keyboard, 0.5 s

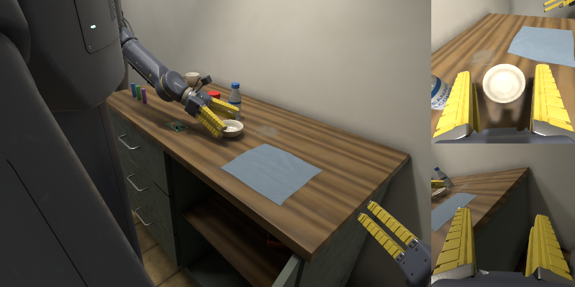R 357 400 358, 18 26 95, 88 39 -27, 110. L 50 380 776, 85 42 -33, -36 0 -93, 110. Camera 768, 0 51 86, 100 0 0

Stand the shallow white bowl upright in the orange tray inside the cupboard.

L> x47
